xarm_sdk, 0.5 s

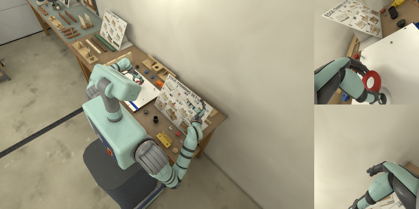R 458 -106 364, 32 93 17, 93 -28 -25, 81, tips 13 -10 103, 18 89 104, 3 90 105. L 445 474 80, -1 0 -100, -56 83 1, 49, tips 13 -7 104, 18 -68 105, 4 -69 105. Base. Camera -131 -451 1182, 39 46 -80, 76 -65 0
right.set_servo_cartesian([458.0, -106.2, 364.0, -56.5, -72.5, -51.4])
right.set_gripper_position(850)
right.move_thumb(12.6, -10.3, 103.3)
right.move_index(17.8, 89.0, 104.3)
right.move_middle(3.4, 89.6, 105.3)
left.set_servo_cartesian([444.7, 473.5, 80.0, 179.5, -0.4, -146.1])
left.set_gripper_position(514)
left.move_thumb(13.0, -7.2, 104.3)
left.move_index(18.1, -68.4, 105.2)
left.move_middle(3.6, -68.6, 105.4)
base.move(0.0, 0.0, 0.0)

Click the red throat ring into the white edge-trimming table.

right.set_servo_cartesian([456.4, -108.6, 364.5, -55.9, -72.5, -52.0])
left.set_servo_cartesian([443.6, 471.9, 81.6, 179.4, -0.2, -146.1])
left.set_gripper_position(358)
left.move_thumb(13.0, -16.4, 104.5)
left.move_index(17.1, -62.1, 105.3)
left.move_middle(3.7, -66.2, 105.2)
base.move(14.4, 26.3, -1.5)
